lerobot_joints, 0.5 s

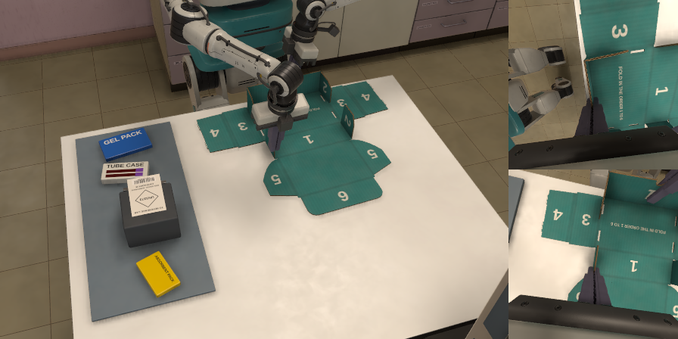R joints 95 6 -103 40 110 -97 33, 566 -109 46, -22 0 -98, 0 100 0, 2. L joints 101 28 -100 119 95 -69 0, 353 18 37, 1 -21 -98, 100 0 1, 3. Torso joints 312. Base. Camera 1501 -499 1030, -64 23 -73, 34 94 0
{"right_j1.pos": 95.5, "right_j2.pos": 6.1, "right_j3.pos": -102.7, "right_j4.pos": 39.7, "right_j5.pos": 109.8, "right_j6.pos": -97.0, "right_j7.pos": 33.0, "right_grip.pos": 1, "left_j1.pos": 100.6, "left_j2.pos": 27.8, "left_j3.pos": -100.2, "left_j4.pos": 119.0, "left_j5.pos": 95.0, "left_j6.pos": -69.0, "left_j7.pos": -0.2, "left_grip.pos": 2, "t1.pos": 312.2, "forward.pos": 0.0, "left.pos": 0.0, "turn_left.pos": 0.0}

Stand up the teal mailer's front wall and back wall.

{"right_j1.pos": 105.4, "right_j2.pos": 23.7, "right_j3.pos": -106.0, "right_j4.pos": 85.7, "right_j5.pos": 94.8, "right_j6.pos": -77.1, "right_j7.pos": 61.0, "right_grip.pos": 0, "left_j1.pos": 100.1, "left_j2.pos": 27.4, "left_j3.pos": -100.2, "left_j4.pos": 117.1, "left_j5.pos": 95.8, "left_j6.pos": -69.3, "left_j7.pos": -1.6, "left_grip.pos": 0, "t1.pos": 313.0, "forward.pos": -0.1, "left.pos": 0.0, "turn_left.pos": 0.0}
